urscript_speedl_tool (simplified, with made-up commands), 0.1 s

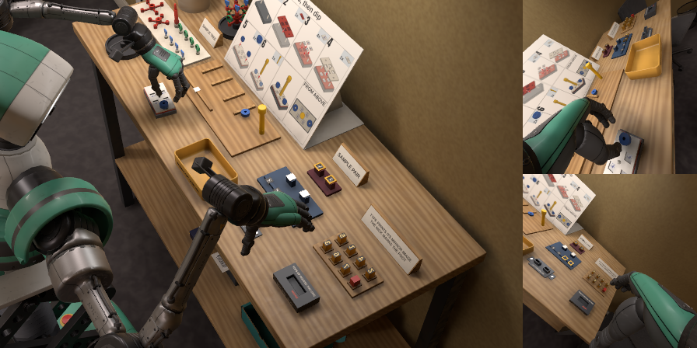R 31 1029 770, 0 100 0, 79 0 61, 96, tips 15 -12 123, 21 106 124, 4 106 125, -13 107 122, -28 104 102. L -229 1228 1374, -2 100 0, -95 -2 30, 34, tips 15 -22 125, 24 -71 126, 6 -71 126, -10 -40 64, -22 -40 59. Base. Camera 1292, 1 75 67, 100 -1 0

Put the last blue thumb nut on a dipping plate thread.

right: speedl(in_tool([0.000, 0.000, 0.000, 0.00, 0.00, 0.00]), a=5)
right: rq_move(0)
right: set_thumb([0.000, 0.000, 0.000])
right: set_index([0.000, 0.000, 0.000])
right: set_middle([0.000, 0.000, 0.000])
right: set_ring([0.000, 0.000, 0.000])
right: set_little([0.000, 0.000, 0.000])
left: speedl(in_tool([-0.025, -0.197, -0.003, -0.01, 0.01, -0.62]), a=5)
left: rq_move(165)
left: set_thumb([0.000, 0.000, 0.000])
left: set_index([0.000, 0.000, 0.000])
left: set_middle([0.000, 0.000, 0.000])
left: set_ring([0.000, 0.000, 0.011])
left: set_little([0.000, 0.000, 0.000])
set_base([0.000, 0.000, 0.00])
